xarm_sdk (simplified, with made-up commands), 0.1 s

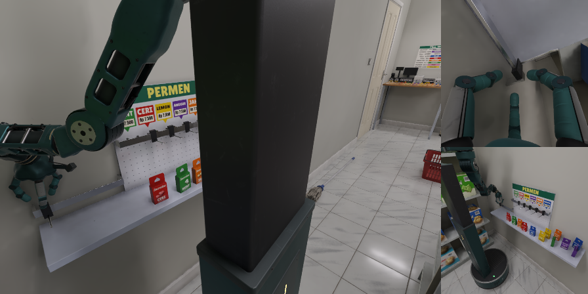R 534 231 121, 22 11 -97, -42 91 1, 51, tips 0 -33 153, 30 17 152, -29 17 153. Base. Camera -264 277 508, 61 -70 -38, -76 -65 -3
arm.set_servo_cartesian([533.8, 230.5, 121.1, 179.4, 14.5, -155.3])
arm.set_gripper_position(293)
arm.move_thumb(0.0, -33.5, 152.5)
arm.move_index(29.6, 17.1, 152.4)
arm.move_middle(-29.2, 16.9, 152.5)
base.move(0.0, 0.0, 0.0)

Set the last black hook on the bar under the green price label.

arm.set_servo_cartesian([536.8, 228.7, 103.0, 179.2, 14.1, -154.8])
arm.set_gripper_position(241)
arm.move_thumb(0.0, -29.3, 152.5)
arm.move_index(26.1, 15.4, 152.4)
arm.move_middle(-25.7, 14.2, 152.5)
